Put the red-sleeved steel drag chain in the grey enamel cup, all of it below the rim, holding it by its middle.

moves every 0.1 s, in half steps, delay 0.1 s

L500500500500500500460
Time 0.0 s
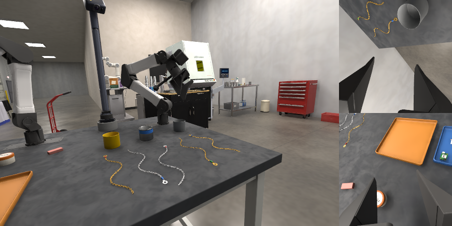C511 R359529348573556461449508415075 L512519440537576447529545585075

L500502493499500498460
L499504479500502496464
L496508455502508492500
L487514430503512489500
L481516410502512485500
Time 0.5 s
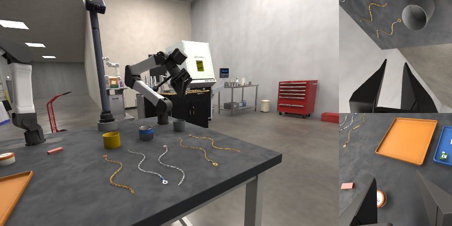C511 R359529348573556461449508415075 L511520434537576446534543584032

L476518397503512482500
L475514388503514479500
L471512383502514477500
L472514388502514477500
L473512385504516476500
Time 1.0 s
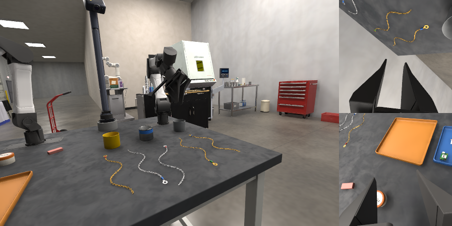C511 R359529348573556461449508415075 L505524409541571443552533579032

L472516381507516477500
L470516384506514480500
L469520387507514481500
L469524387508514483500
L465532385509516485500
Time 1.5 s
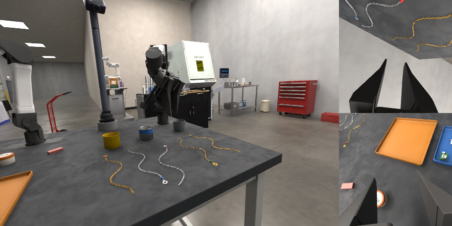C511 R359529348573556461449508415075 L498530380545568442568515572032

L464540390511520488500
L463548393514522491500
L464556397513522494500
L473558415510516496500
L481560439505510497500
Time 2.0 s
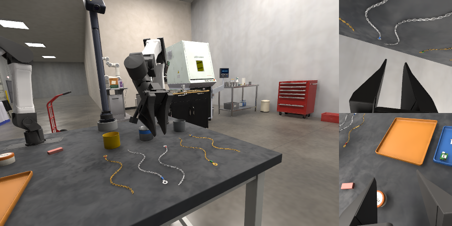C511 R359529348573556461449508415075 L491541356542571443579503562032

L487552464503506498500
L489544483503504501500
L492528491
hold
hold
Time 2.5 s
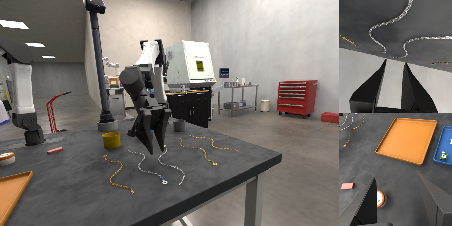C511 R359529348573556461449508415075 L489549352541571443580502560032

hold
L507526507504502500500
L519538512506502501500
L516548511507504500500
L514546508507502500500
L509538504
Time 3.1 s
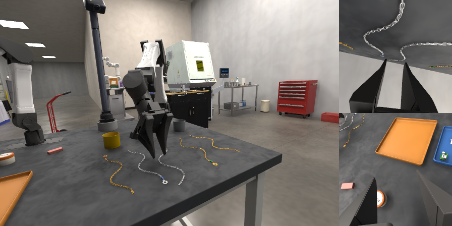C511 R359529348573556461449508415075 L491553353540572444580501559032

L507530503
L502526503
L502524506
L502522506
L500520504
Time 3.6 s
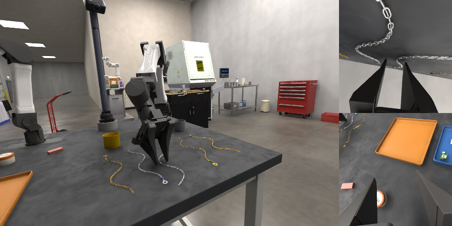C511 R359529348573556461449508415075 L492557353541573445580500559032

L500520504
hold
hold
L500520504503502501497
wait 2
L499520503504500502497
hold
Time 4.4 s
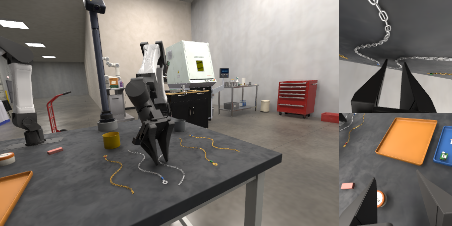C511 R359529348573556461449508415075 L493557353541573445581500559027

L499520503504500502497
hold
L498520504502502503497
hold
L499520506504500502497
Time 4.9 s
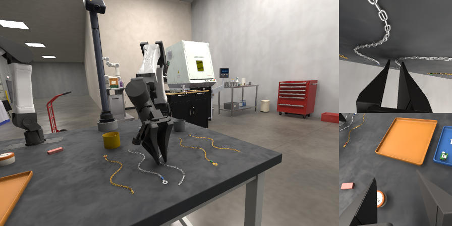C511 R359529348573556461449508415075 L492557353540572444581500559021

hold
L498520504504500502497
hold
L499520503504500502497
hold
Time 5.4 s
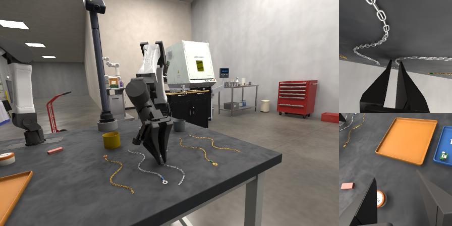C511 R359529348573556461449508415075 L493557353541572444581500559015

L498520504504500502497
hold
L498520504504500502497
hold
hold
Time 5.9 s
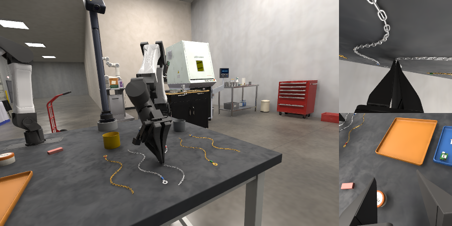C511 R359529348573556461449508415075 L492557353541572444581500559003

L499510503
L498488501501500502500
L497464499499498503500
L499440498497496502500
L500414496493494500500
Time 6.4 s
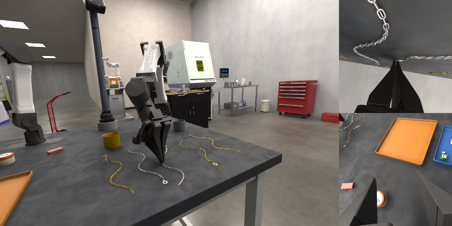C511 R359529348573556461449508415075 L492556354541574446580499560003

L501396494490492499500
L499388498492492498500
L497386507494492499500
L498390515494492499500
L501394528494490499500
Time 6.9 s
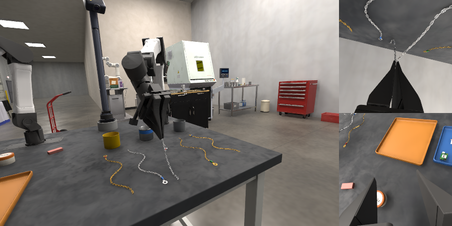C511 R359529348573556461449508415075 L493534355545572447577500564003

L506398539496490498500
L508404550496490498500
L513414563495488496500
L517430579496488498500
L521440590498488497500
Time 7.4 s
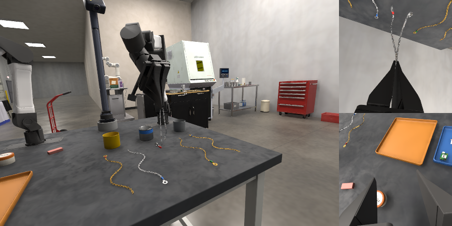C511 R359529348573556461449508415075 L495515366550570450571500571003

L523454601499488498500
L526466604501486497500
L525476612501486497500
L527482611501486497500
L529490614501486497500
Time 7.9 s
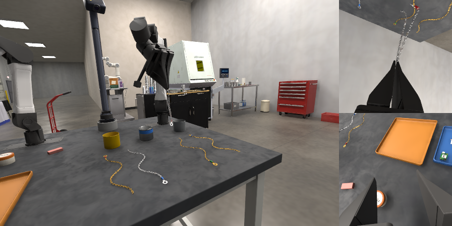C511 R359529348573556461449508415075 L500505387555569453565501576003

L530496616501486497500
L529498617501488497500
L527500611501490497500
L525506607501492497500
L521510598503494498500
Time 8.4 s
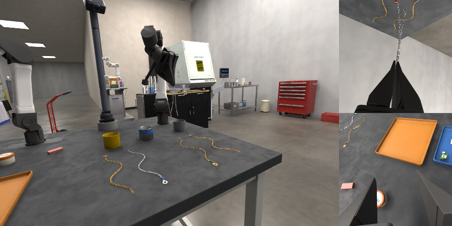C511 R359529348573556461449508415075 L506503413560567457558501581003

L516512585
L511510566503496501500
L509510551
L505508535
hold
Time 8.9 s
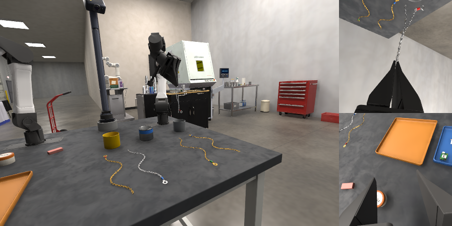C511 R359529348573556461449508415075 L510504430561567458555501583003

hold
hold
hold
hold
hold
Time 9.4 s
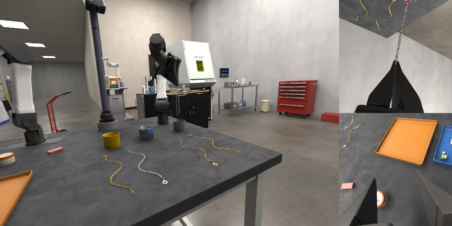C511 R359529348573556461449508415075 L510504432562567459555501583003

hold
hold
hold
hold
hold
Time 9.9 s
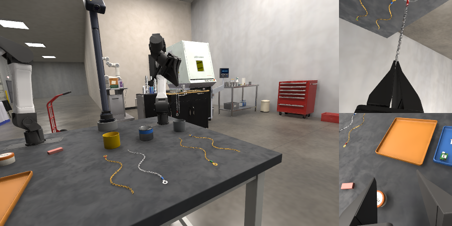C511 R359529348573556461449508415075 L510504432562567459555501583003

hold
hold
hold
hold
hold
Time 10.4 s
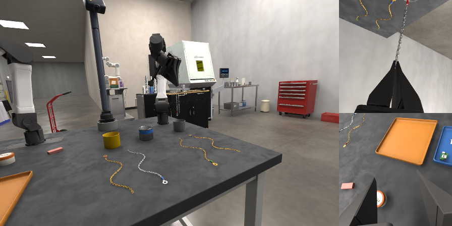C511 R359529348573556461449508415075 L510504432562567459555501583003

hold
hold
hold
hold
hold
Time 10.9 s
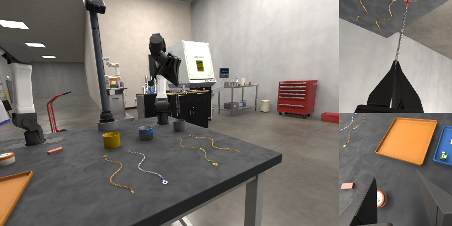C511 R359529348573556461449508415075 L510504432562567459555501583003

hold
hold
hold
hold
hold
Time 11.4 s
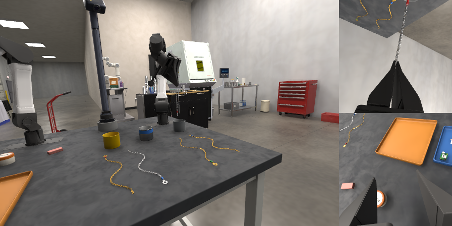C511 R359529348573556461449508415075 L510504432562567459555501583003

hold
hold
hold
hold
hold
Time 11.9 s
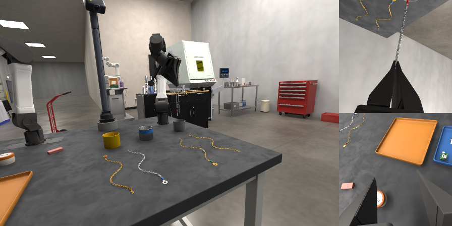C511 R359529348573556461449508415075 L510504432562567459555501583003

hold
hold
hold
hold
L503512501501500502500
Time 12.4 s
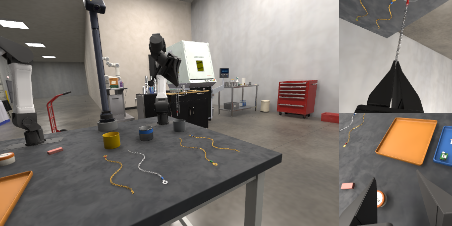C511 R359529348573556461449508415075 L510504432562567459555501583003

L505522497498500501500
L505538497499500503500
L503552498502502503500
L503564498502502503500
L502574496502502503500
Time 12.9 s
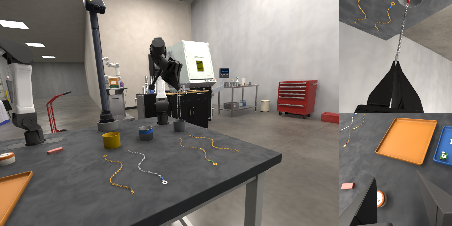C511 R359529348573556461449508415075 L511512431561568459555501583003

L502580496502500503500
L503586498503500505500
L502590499503502505500
L503590501505502504500
L501590502507502503500
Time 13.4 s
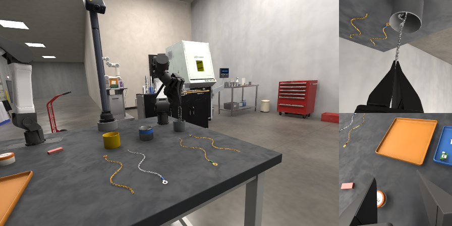C511 R359529348573556461449508415075 L512529431559570460555501584003

L501580502505500504500
L499568503505500504500
L499558503505500504500
L500544504
L500532504
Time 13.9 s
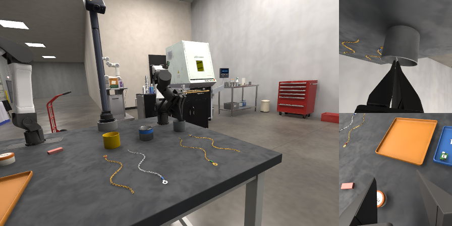C511 R359529348573556461449508415075 L512547431557573463555499584003

L499518503501502502500
hold
hold
hold
hold
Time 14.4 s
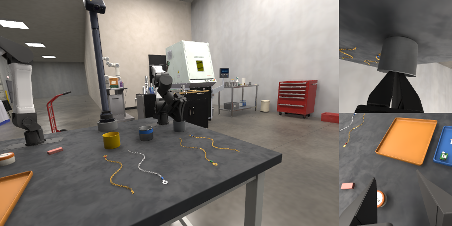C511 R359529348573556461449508415075 L512550431556574463555499583003

L499504503501500502517
hold
hold
L498504501
hold
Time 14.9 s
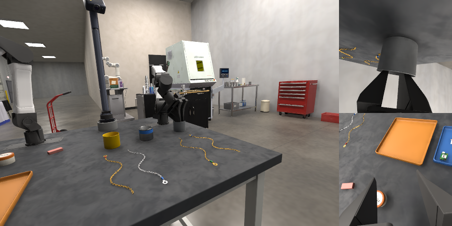C511 R359529348573556461449508415075 L512551431556574464555499583020

hold
L498496501
L500484500499500498500
L502464499496500498500
L502438496495500496500
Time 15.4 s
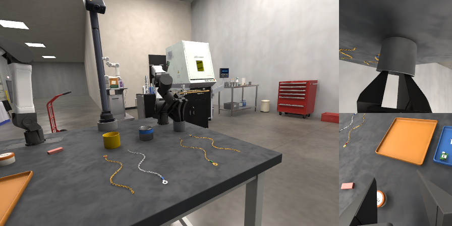C511 R359529348573556461449508415075 L512550431556574464555499583020

L503416493494500494500
L501404494494500494500
L501406497496498493500
L502416499
L502432499
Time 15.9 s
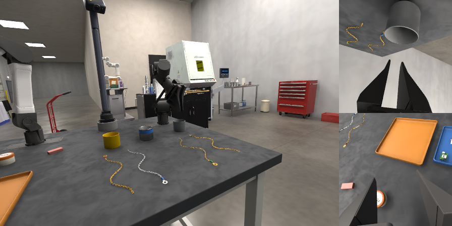C511 R359529348573556461449508415075 L512530431559571461555500583020

L502452499
L503470501
hold
L502490499499500498500
L502494499
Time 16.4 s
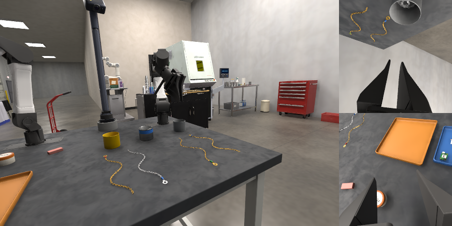C511 R359529348573556461449508415075 L512522431559571461555499584020

hold
hold
hold
hold
hold
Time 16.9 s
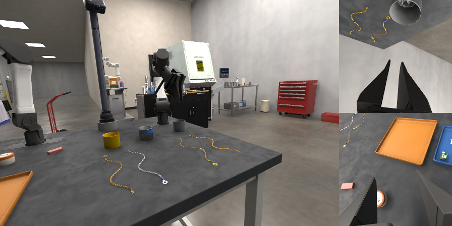C511 R359529348573556461449508415075 L512522431559571461555500584020

hold
hold
hold
hold
hold
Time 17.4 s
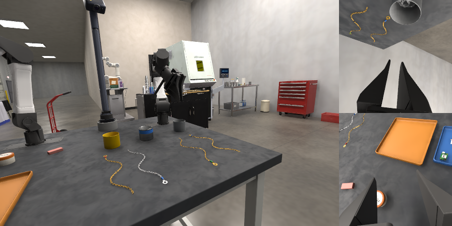C511 R359529348573556461449508415075 L512522431559571461555500584020

hold
hold
hold
hold
hold
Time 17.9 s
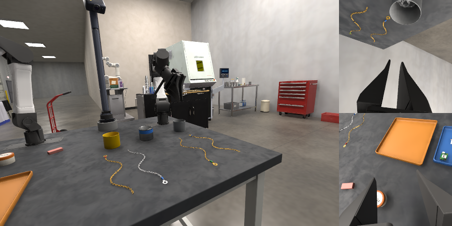C511 R359529348573556461449508415075 L512522431559571461555500584020

done
